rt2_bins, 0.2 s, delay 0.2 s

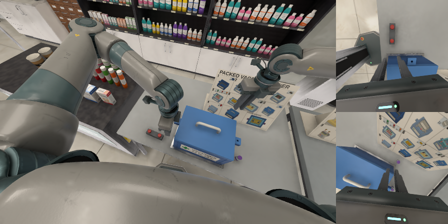R 506 -284 226, 0 1 -100, 16 -99 -1, 18. L 341 47 180, 0 -1 -100, 100 -7 0, 38. Base. Camera 124 11 693, 52 10 -85, 18 -98 0

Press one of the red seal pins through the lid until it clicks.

0 128 128 128 128 128 128 219 129 133 104 128 128 128 179 128 128 128
